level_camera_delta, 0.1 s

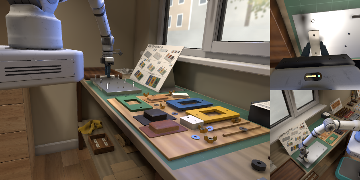R -175 216 1238, 0 100 1, 44 0 -90, 33. Base. Camera 270, 1 24 97, 100 -5 0

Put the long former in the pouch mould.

R500509499500500500467 B500500500
